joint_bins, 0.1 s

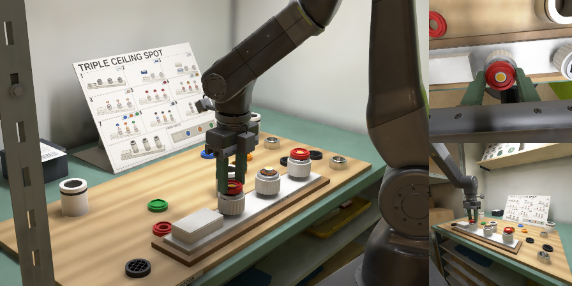R joints -25 22 110 0 49 19, 406 88 108, 0 0 -100, 9 -100 0, 43. Torso joints 469. Base. Camera -293 792 574, 68 -64 -36, -68 -73 1

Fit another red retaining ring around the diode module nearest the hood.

128 128 128 128 128 128 137 128 128 128 128
